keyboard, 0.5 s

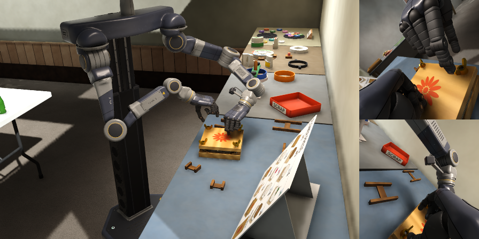R 104 691 1442, 26 97 4, 96 -26 12, 33, tips 15 14 124, 15 80 125, 6 44 75, -10 40 66, -22 39 60. L 179 739 1363, -18 97 -16, 71 24 66, 0, tips 21 -43 81, 20 -38 121, 6 -44 74, -10 -40 67, -22 -39 60. Base. Camera 1658, -2 44 90, 100 5 0

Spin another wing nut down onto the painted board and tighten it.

R> a7 f8 k1 q6 j5 x20 thumb 0 5 0 index 0 -12 0 L> w1 index -2 -5 2
